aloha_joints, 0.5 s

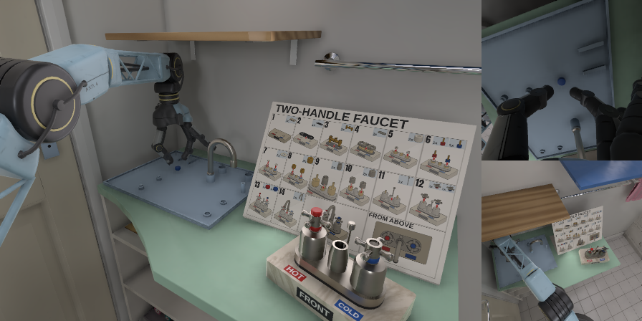R joints -19 41 7 55 -6 83 42, 824 314 881, 3 -1 -100, 96 -28 3, 29, tips 0 -27 176, 30 124 157, 0 25 178, -30 119 162. Torso joints 171. Camera 249 -393 1250, 72 56 -40, 61 -79 -1
[-0.334, 0.708, 0.127, 0.968, -0.102, 1.448, 0.725, 0.19, 0.000, -0.027, 0.176, 0.030, 0.124, 0.157, 0.000, 0.025, 0.178, -0.030, 0.119, 0.162, 0.171]

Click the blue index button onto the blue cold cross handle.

[-0.333, 0.740, 0.132, 0.929, -0.091, 1.477, 0.724, 0.19, 0.000, -0.027, 0.176, 0.030, 0.124, 0.157, 0.000, 0.025, 0.178, -0.030, 0.124, 0.156, 0.171]
